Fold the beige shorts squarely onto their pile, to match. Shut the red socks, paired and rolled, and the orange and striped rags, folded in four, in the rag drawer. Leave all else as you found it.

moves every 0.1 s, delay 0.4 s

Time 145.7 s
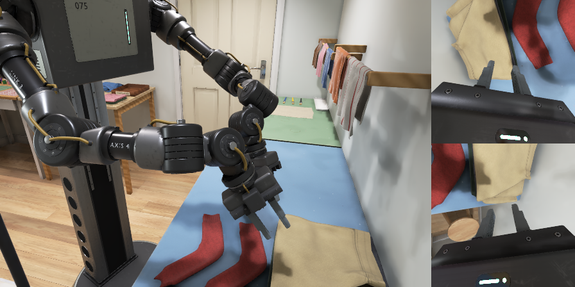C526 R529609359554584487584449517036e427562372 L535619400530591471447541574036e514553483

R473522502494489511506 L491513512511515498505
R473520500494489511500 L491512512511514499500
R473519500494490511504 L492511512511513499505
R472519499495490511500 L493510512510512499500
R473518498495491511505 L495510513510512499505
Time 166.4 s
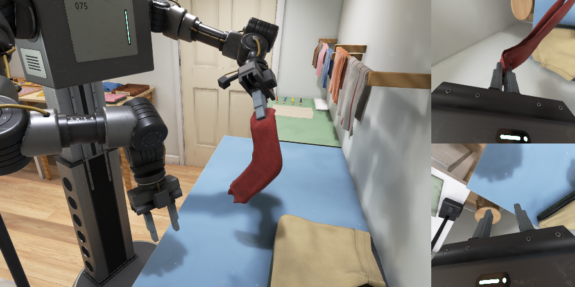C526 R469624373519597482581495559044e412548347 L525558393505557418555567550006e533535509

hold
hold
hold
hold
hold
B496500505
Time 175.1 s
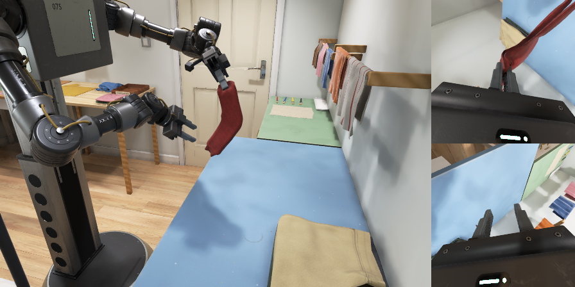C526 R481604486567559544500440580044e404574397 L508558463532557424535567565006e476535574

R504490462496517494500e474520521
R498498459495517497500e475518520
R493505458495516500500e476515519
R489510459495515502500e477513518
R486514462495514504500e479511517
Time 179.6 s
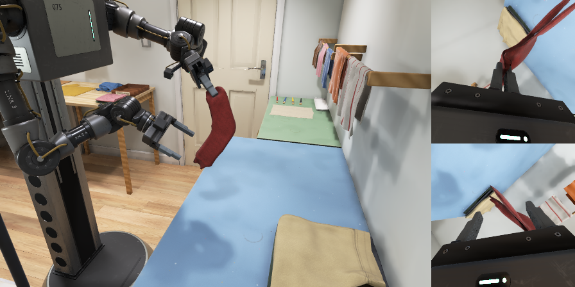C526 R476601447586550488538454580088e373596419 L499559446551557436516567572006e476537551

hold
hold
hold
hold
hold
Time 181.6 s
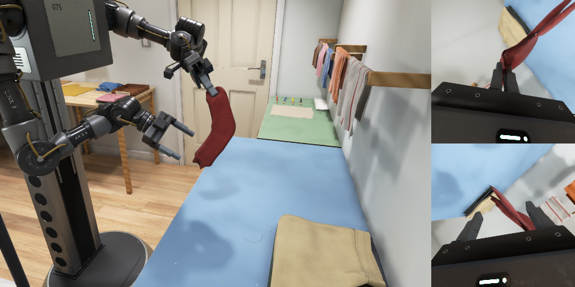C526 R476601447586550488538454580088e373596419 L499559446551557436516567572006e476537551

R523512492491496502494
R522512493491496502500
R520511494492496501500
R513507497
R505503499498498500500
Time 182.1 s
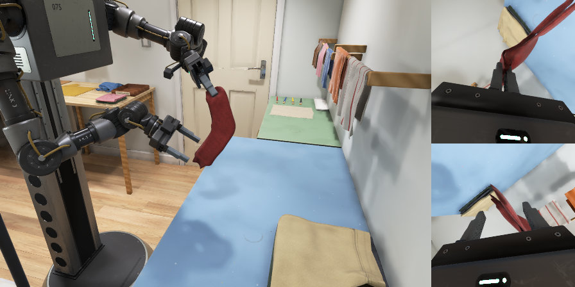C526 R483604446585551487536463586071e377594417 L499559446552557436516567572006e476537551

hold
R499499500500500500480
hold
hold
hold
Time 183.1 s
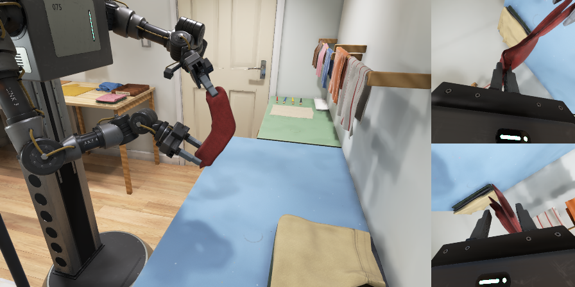C526 R490608444585550486532471590044e381592414 L499559446551557436516567572006e476537551

hold
hold
hold
R500500500500500500485
hold
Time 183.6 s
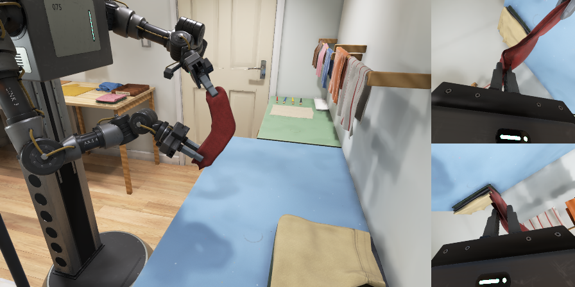C526 R490608444585550486532471590015e381592414 L499559446551557436516567572006e476537551

hold
hold
hold
hold
hold
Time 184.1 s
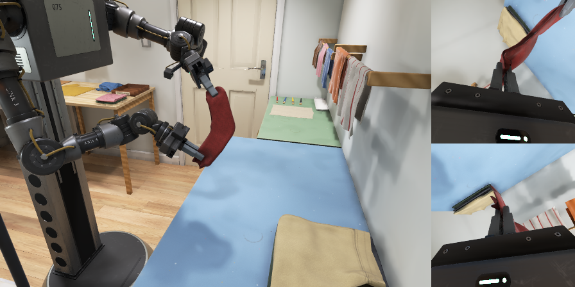C526 R490608443585550486532471590004e381592414 L499559446551557436516567572006e476537551

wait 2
R500499500512507498500 L497503498
R500499500525514496500 L495506496500500501500
R499500501532518495500 L495507496
R499500500532519495500 L496505497500500501500
R500500500532519495500 L497504498
R500500500532520494500 L497503499500501501500
R500500500533520494500 L498504499500501502500
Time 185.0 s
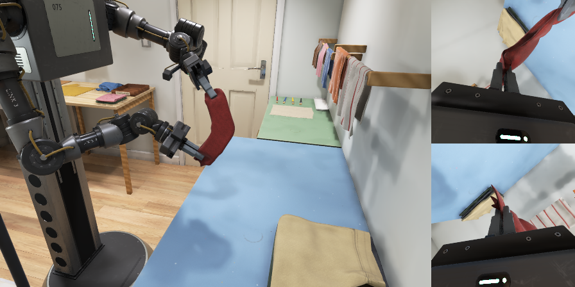C526 R490608444585551487543447573004e378594419 L498561445551557436515567572006e476538550

R500500500533519495500 L497503498
R500500500532519495500 L497504499
R499499500532519495500 L497504500499500501500
R499500500532519494500e491500532 L497505501
R500500501532519494500 L497506502500500501500
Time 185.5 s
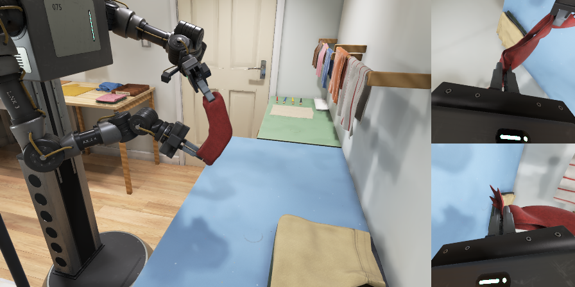C526 R490608444585551487552418523004e374596429 L497563444549558436515567572006e475539550

R500500501533519495500 L496507503
R500500500533519495500e498499515 L497507505500501501500
R500500499533519495500e499500503 L497507507
R500500499532519495500e499500499 L497508509500501501500
R500500500532519495500e500500499 L496508510500500501500
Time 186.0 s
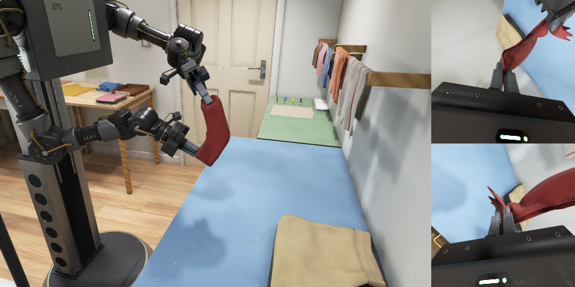C526 R490608444585550487542418461004e370597443 L495565444548559435514568572006e474541550

R499500500532519495500e500501498 L497509511500500502500
R499500500532519495500e499501499 L498509510
R500499500530518495500e500500498 L500509508
R500499500521512496500 L501506505
R500500500
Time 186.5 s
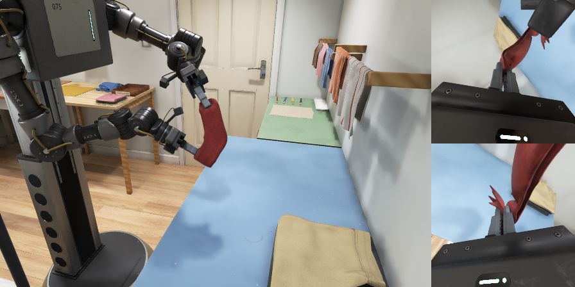C526 R490608444585550487511457410004e369597447 L494569449547560435514568572006e473544556

hold
hold
hold
hold
hold
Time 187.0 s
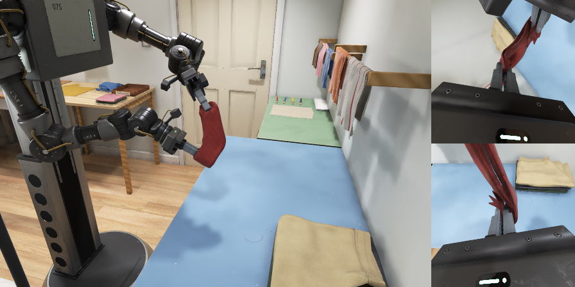C526 R490608444586550487494485401004e369597446 L494572451546560434513568572006e473545559

R500500500507505499500e501500499 L500503501
R500500500514509498500e502500496 L500505503500500501500
R500499500518511497500 L500507505
R500499500519511497500e500500500 L501506505500500502500
R500500501519511497500e500501498 L501506504500500502500
R500500500519510497500 L501506504499500503500
R500500499518510496500e499500498 L500506503499501502500
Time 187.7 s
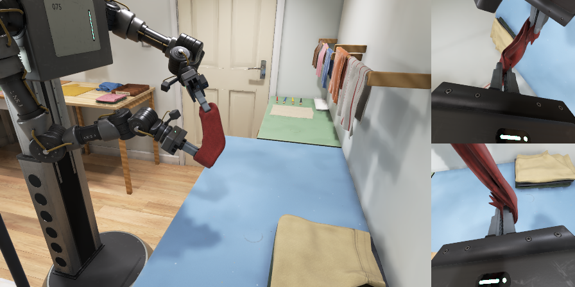C526 R490608444586550486486497401004e369597446 L494573452546560434513568572006e472546559

R500500500519511496500e499500499 L499506504499501502500
R500500500518511496500 L499506504498501502500
R499500500517510496500e498500505 L499506503497501502500
R499500501511506497500 L499504502
R500500500 L499502501
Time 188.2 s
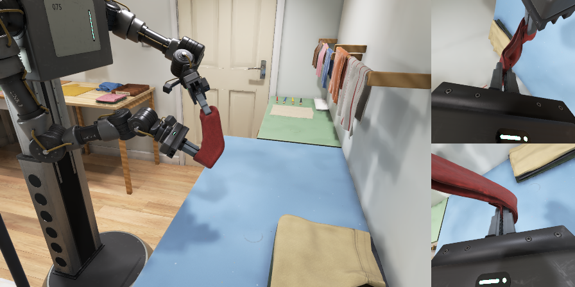C526 R490608444586549487469529409004e369597446 L494576454543561433511570571006e472548562

hold
hold
hold
hold
hold
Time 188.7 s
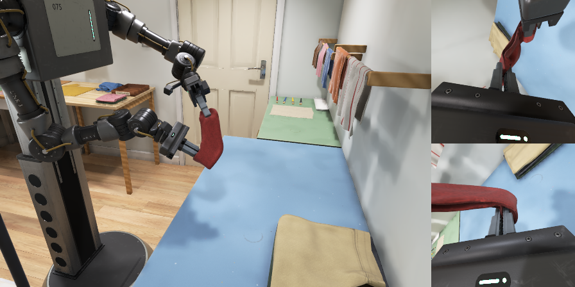C526 R490608444587548487462547421004e368597447 L494578455541560431511572569006e470550566

R499500500507504498500e499500500 L499502501499501502500
R499500500514508496500e499501496 L499504502498503504500
R500500500518510495500 L498506503497503505500
R500499500518510495500e497500504 L498506503497503505500
R500499501518510495500e497500499 L498506502497503505500
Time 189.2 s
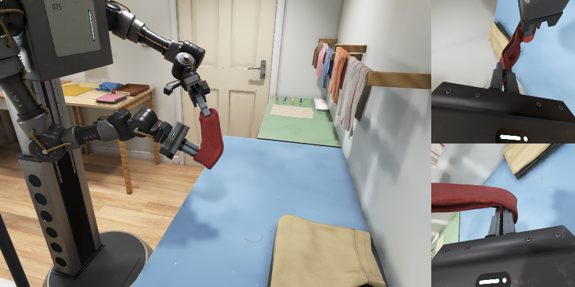C526 R490608444587548487461550423004e368597447 L494578455540560431510572569006e470550566

R500500500518509494500 L498506502497503505500
R500501499518509494500e495500502 L497507501497503505500
R500500500519509494500 L498507501497503504500
R499500500519509494500e496501499 L498507502497503504500
R499500501518509493500e496502495 L498508502498502505500
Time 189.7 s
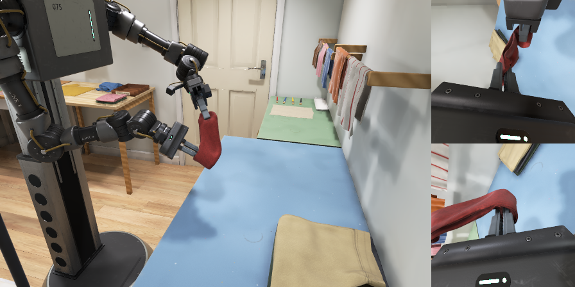C526 R490608444588545486455571446004e367597447 L493581456532560427508575565006e469552569

R500500500518509493500 L498508501498502505500
R500500499519508493500 L498507499498503505500
R500500499519508493500e496500499 L498506500497503505500
R499500500518508494500e497501495 L498506501497503505500
R500500500518508494500 L498507500497502505500
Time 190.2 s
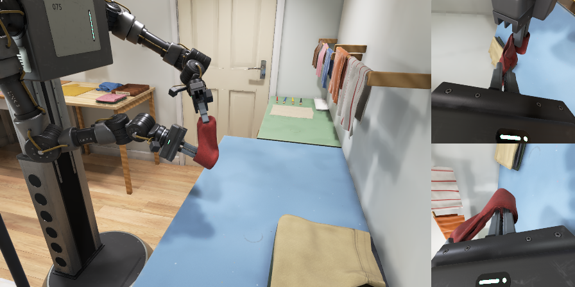C526 R490608444591539485458588478004e365597447 L492585457524559423505579562006e467554572

R500500501519507493500 L498507499498502505500
R500500500519507493500e496501498 L498507499498502504500
R499500500519507493500 L499506499498501502500
R500500499519506493500e497500499 L499506499497500501500
R500500500518506494500 L499505499497500501500
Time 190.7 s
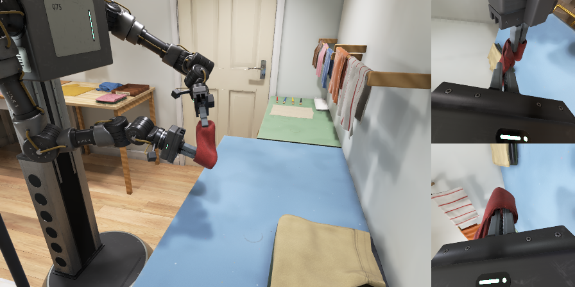C526 R490608444593534485467594513004e363598448 L491588457516557419501581558005e466556573

R500500500512504496500 L499504500
hold
hold
hold
hold
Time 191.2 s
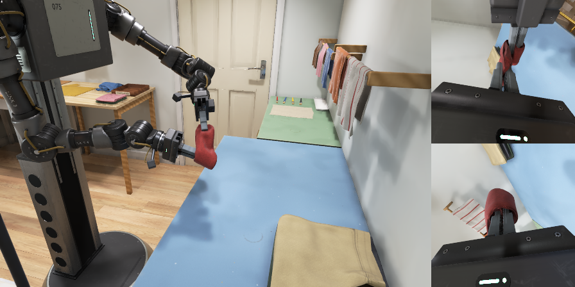C526 R490608443594529484481587545004e361598449 L490591456512554417499584555005e464558574

L500500500
R500499500504501499500 L500501500
R500499500511503496500e499501494 L500504499499500501500
R499500500517505494500e499502492 L500506498498500502500
R499501499519506494500 L500506497497500502500
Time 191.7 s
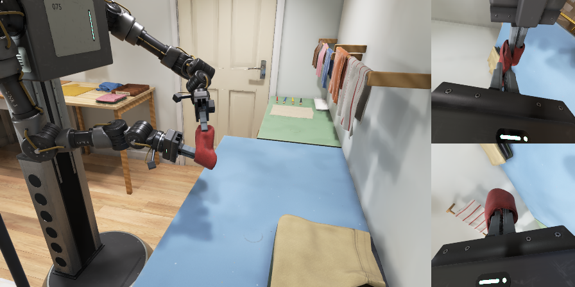C526 R490608444595529484481587546004e361597450 L490592456512554417499584555005e464558574

R500500499520506494500 L499506497497501501500
R500499500520505494500e499500500 L499506497497500501500
R500500501520505494500e499501494 L499506498497500501500
R500500500520505495500 L499505497497500502500
R500501500520505495500 L499504497
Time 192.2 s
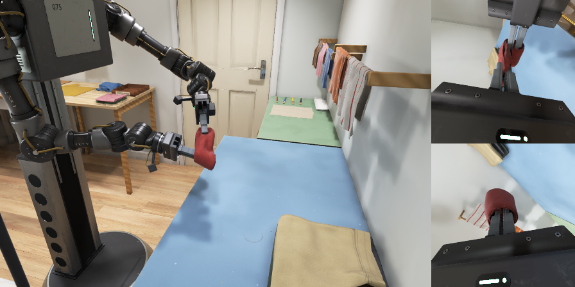C526 R490608443595525484491575566004e361598448 L491594455511552415498585552005e463560573

R499500500520505495500e499499503 L499504497498500502500
R499500500520505495500 L498504497497500501500
R500499500520504496500e500500498 L498504497497500501500
R500500500520504496500 L499504496498500501500
R500500499520504496500e500501498 L500504496498500502500
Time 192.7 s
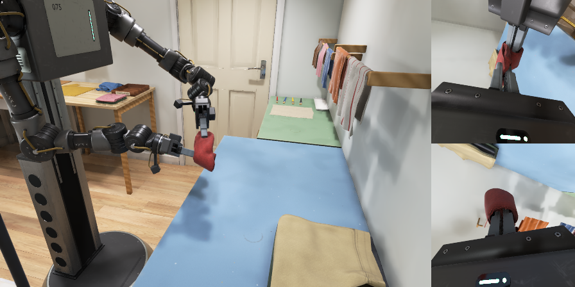C526 R490608444596522484504548588004e360598450 L490596454510549413496587549005e461562573

R500500500520505497500e500501497 L499503495
R500499500520505497500 L499502496499501501500
R500499500516503497500 L499501497
hold
hold
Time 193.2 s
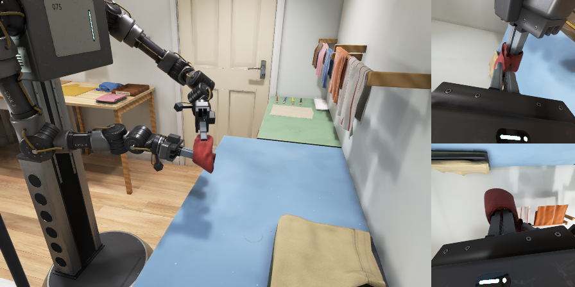C526 R490608444597521484513515598004e360598450 L490599452508546411494589545005e460564571

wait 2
L501503500498500501500
L502507501495500502500
L502509501494499503500
L502509502493499503500
L502508501493500503500
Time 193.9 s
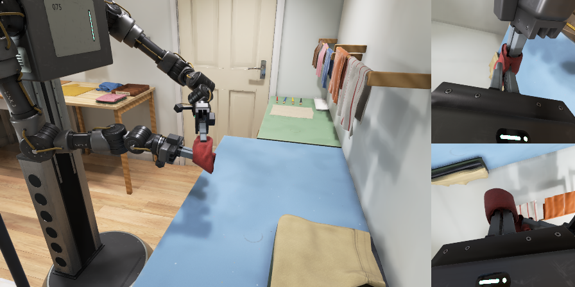C526 R490608444597521484516497599004e360598450 L489599451507545411494589545005e460565570

L502509501494500503510
L502508501496500502507
L500508502498500500519
L499507502500500500500
L499506503500500500523
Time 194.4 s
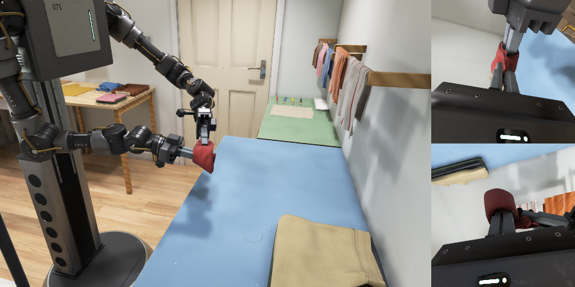C526 R490608444597521484516497599004e360598450 L490603452506537407490593536005e456569571

L500504504
L501502507501500500514
L503501515504500500500
L506500523508501500511
L507499527510502500500
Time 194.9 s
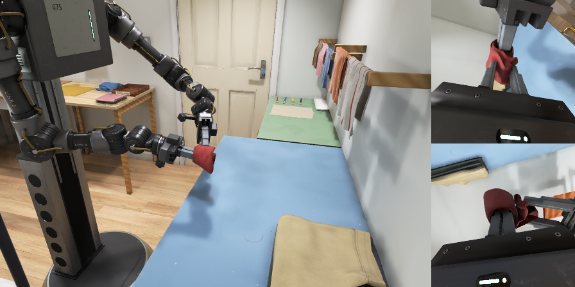C526 R490608444597521484516497599004e360598450 L491607452505534406489594533035e455570570

L507496525510502499506
L505492514513503499500
L504487503516504498504
L505479493518504498500
L507477489519504498504
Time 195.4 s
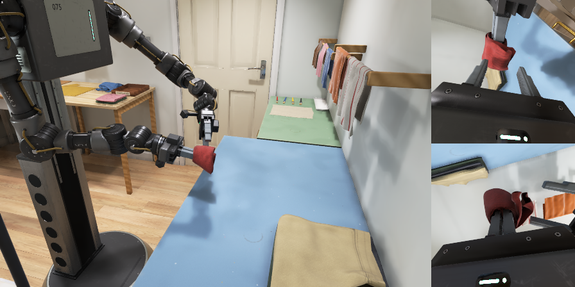C526 R490608444597521484516497599004e360598450 L493607462504543410489590543066e458565578

L508477487519504498500
L507481487519504498500
L504488487518504498500
L502493486518504497504
L500497484518504497500
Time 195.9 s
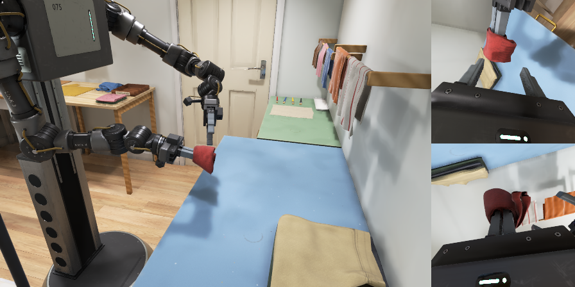C526 R490608444597521484516497599004e360598450 L495600462501564423495577564074e468553572

L500498482518504497500
L499499480518503497500
L498498481517503497500
L498498487512502498500
L499499495
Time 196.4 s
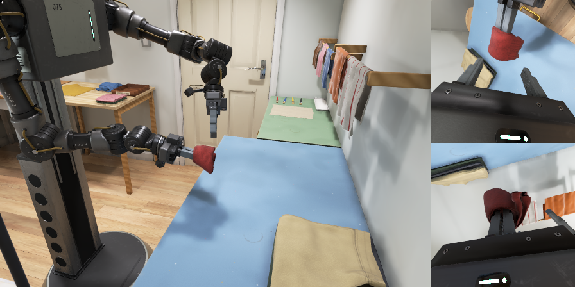C526 R490608444597521484516498599004e360598450 L497594455500586449503551586078e476533544

hold
hold
hold
hold
R499500499501501500500 L496513495
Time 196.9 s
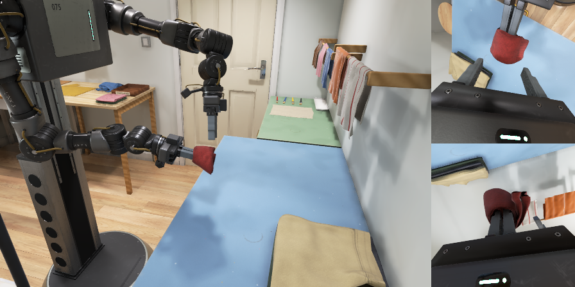C526 R490608443597521484516497599004e360598450 L497594448501594467508533594078e474525527

L492525492
L491532491
L493529491500500499497
L493527492
L492525492500500500494
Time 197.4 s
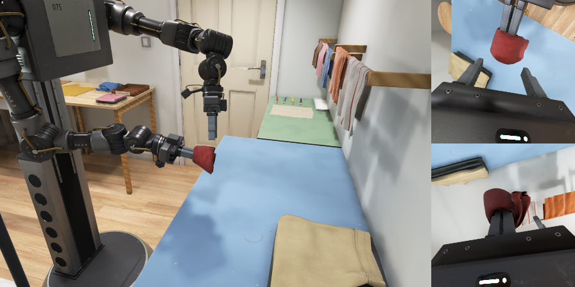C526 R490608444597521484517497599004e360598450 L497595448501594466508534594078e474526527

L493523493
L495520493
L497513496
hold
hold
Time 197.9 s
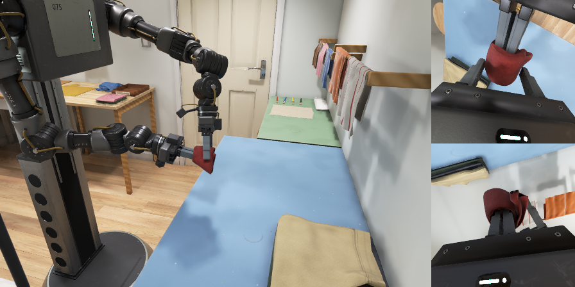C526 R490608444596521484517497598004e360598451 L493610444501594467508533594072e469533522

L500499500500500499490
L500499500500500500490
L500500500500500500490
L500500500500500500493
hold
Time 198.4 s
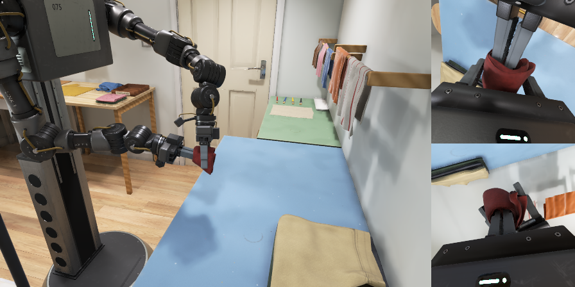C526 R490608444596521484517497598004e360598451 L491615442501594466508533594072e467536519

hold
hold
hold
L500500500500500500490
L500500500500500500490
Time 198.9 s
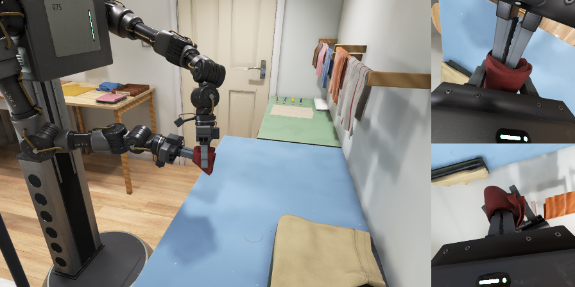C526 R490608444596521484517497598004e360598451 L491615442501594467508533594056e467536519

R500500499500500500500 L500500500500500500496
hold
hold
hold
hold
L500500501500500500490
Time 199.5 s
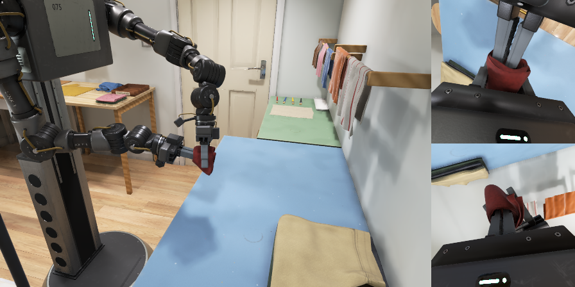C526 R490608444596521484517497599004e360598451 L491615442501594466508533594046e467536519

L500500501500500500490
L500500501500500500490
hold
L500500501499500500490
L500500500
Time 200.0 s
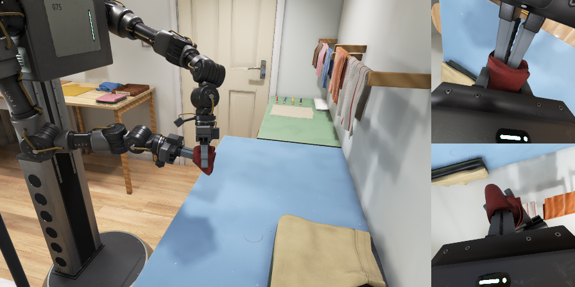C526 R490608444596521484517498599003e360598450 L491615441501594467508533594040e467536519

hold
hold
hold
hold
R500499499501500500510 L500500500499501500507
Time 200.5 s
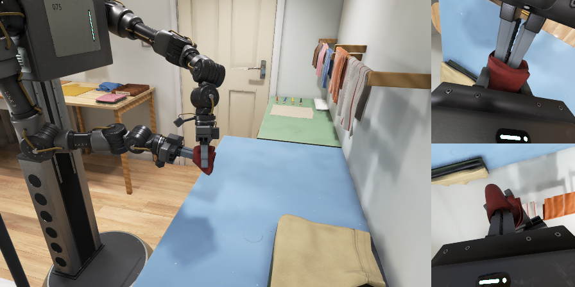C526 R490608444596521484517498599003e360598450 L491615441501594467507533594039e467536519

R500499499501500500506
hold
L500500501500500500500
R500500500
hold
R499500500 L500500501499500500492
R498499500
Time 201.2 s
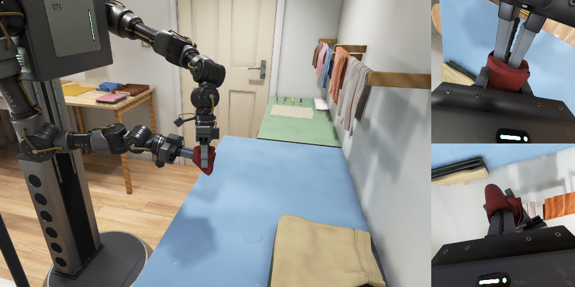C526 R490608444596521484516498599005e360598450 L491615441501594467508533594041e467536518

R497499500 L500500501499500500490
R495499500
R494498500
R493498501
R491498501
R489497502e489500500
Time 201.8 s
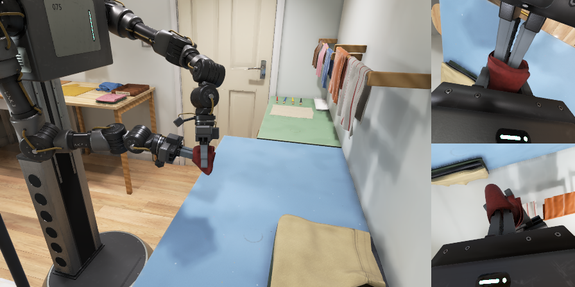C526 R489608444596521484516498599004e359598450 L491615441501594467508533594040e467536519

R487497502e487500500 L505501501500499499490
R487497503e487500501 L501501500500500500490
R488497502e489500502
R487497502e488500502 L500500500499500500497
R486497502e487500502
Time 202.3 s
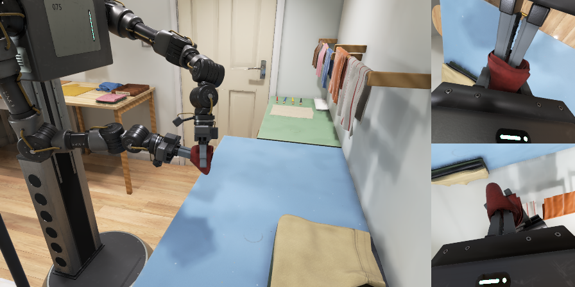C526 R486607444596521484517498599009e355598450 L491615442501594467508533594032e467536519

R486498503e486500502
R491498502e491500501
R496499501e497500501
hold
hold
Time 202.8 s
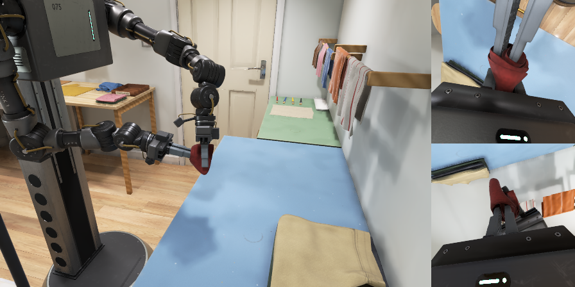C526 R480606445596521484517497599009e350598451 L491616442501594466508533594022e467536519

hold
R493502499495497503505
R487505498490494507500
R483507496487492509500
R484508496487491509506
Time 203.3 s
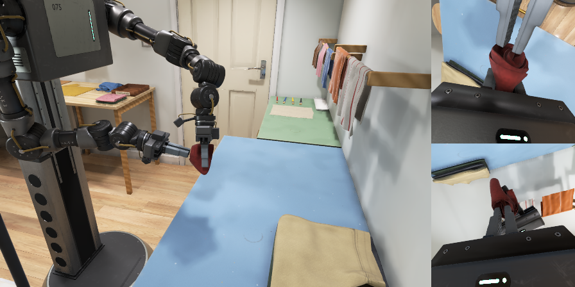C526 R478606445596521484517497599009e348598452 L491616441501594466508534594022e467536520

R484510496487491509500
R485512497487491509500
R486512497487492509500
R487512497487492509504
R488513497487492509500
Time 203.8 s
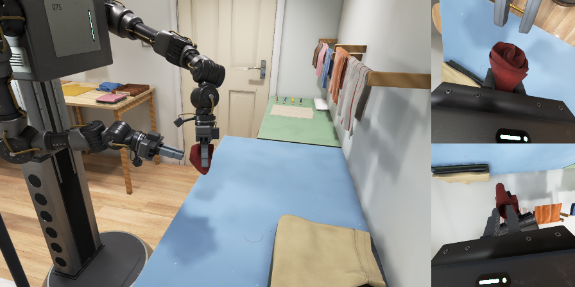C526 R472609444595530491505516599016e342598444 L491615441501594466508534594022e467536520

R488515496486491509500
R488517496486491509500e497500481
R489518495486491509505
R489519496487492509500
R489520496487492509500
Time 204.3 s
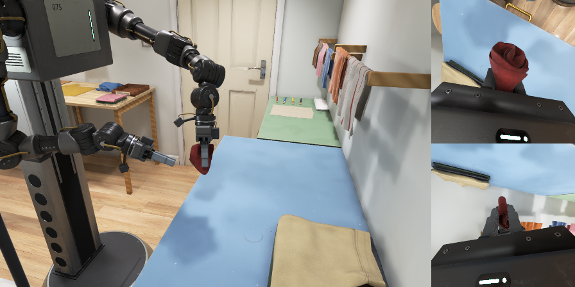C526 R465615443590543495487537592020e339598436 L491615442501594466508534594022e467536520

R489523496486492510500
R489524496486491510504
R489526496487491510500
R489527495487491509500
R490529495487492509500e504499490
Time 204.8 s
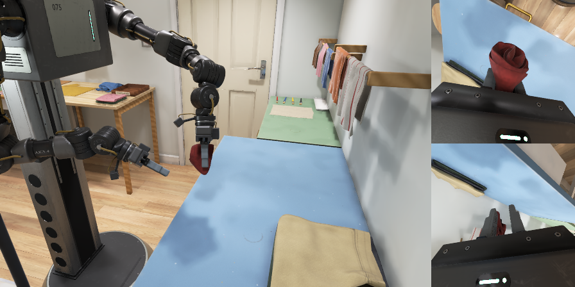C526 R460623441584554497469553579025e338598430 L491615441501594466508534594022e467536520

R491530495486492509504
R491531495486492510500
R491532495486491510500
R492533496487491509500
R492535496487491509503
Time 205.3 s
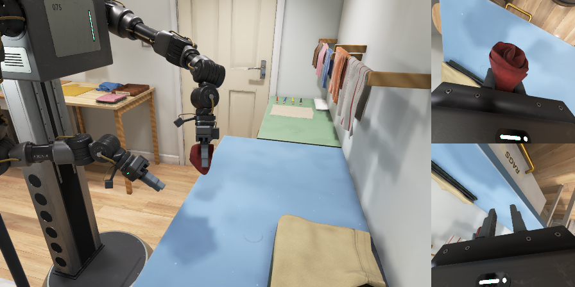C526 R455636438575566494449563559029e338598426 L491615441501594466508534594022e467536520

R493535495487492509500e514501496
R494534495487492509500
R496522496491495506500
R498509499
hold
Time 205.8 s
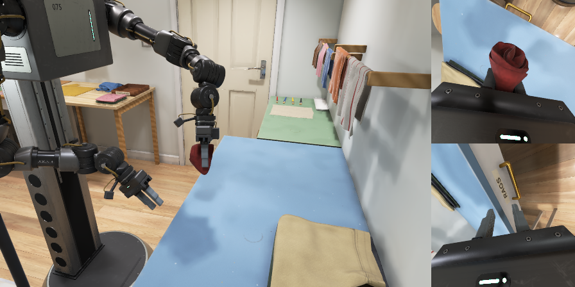C526 R450655436564576487430564532036e343598423 L491615441501594466508534594022e467536520

hold
R500500500
hold
R501501500500500500496
R506511499499500498500
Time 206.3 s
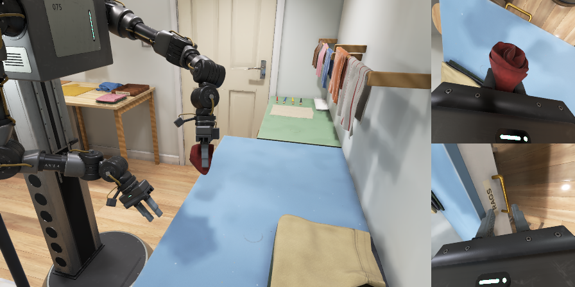C526 R449662434560578483425562522036e346598423 L491616442501594466508534594022e467536520

R512523497499500494492
R515529496498500492500
R516528496498500492500
R515524497498500492500
R515520496498500492500
